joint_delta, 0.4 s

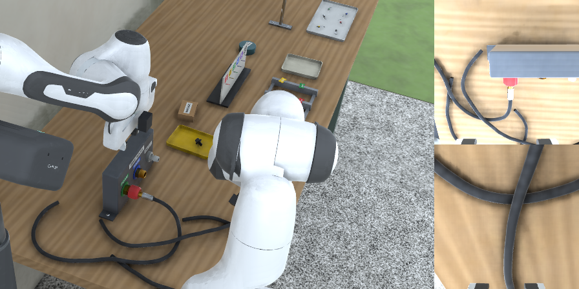R joints -2 11 5 137 -2 32 31, 561 -330 58, 0 0 -100, 45 89 0, 28. L joints 18 3 23 114 -2 63 -58, 490 -8 254, 0 1 -100, 99 -17 0, 48. Camera -731 -356 1320, 76 8 -64, 19 -98 9

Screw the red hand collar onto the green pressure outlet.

R501506499502499490502500 L500501500499500500500500
